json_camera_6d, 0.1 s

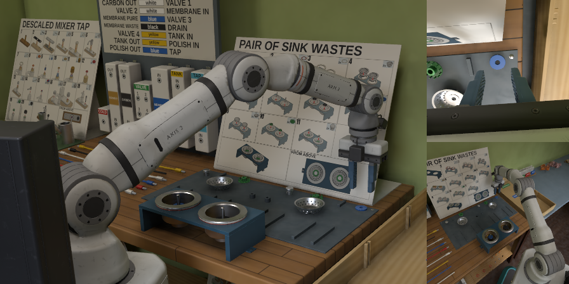R 376 110 1468, 5 95 29, 77 15 -62, 38. Camera 618, -5 -95 -29
{"arm": {"position": [0.376, 0.110, 1.468], "rotation": [0.631, -0.258, 0.731, 0.774, 0.149, -0.616], "gripper": 0.038}}

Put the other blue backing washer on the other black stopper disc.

{"arm": {"position": [0.377, 0.121, 1.472], "rotation": [0.631, -0.262, 0.730, 0.774, 0.147, -0.616], "gripper": 0.038}}
